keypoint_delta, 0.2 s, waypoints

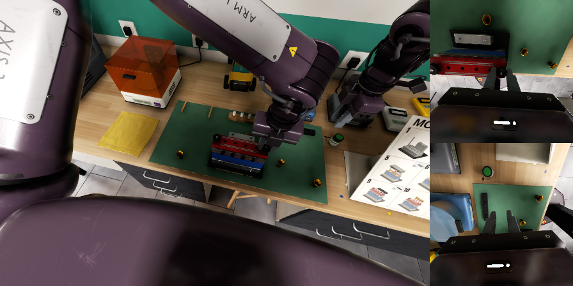R 372 414 328, 0 100 0, -12 0 -99, 24. L 150 441 249, 0 100 0, 96 0 -28, 22. Base. Camera 1358, 0 86 51, 100 0 0

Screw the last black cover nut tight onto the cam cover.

R499500500500499500501499500 L500500499472500484524500518 B500500500
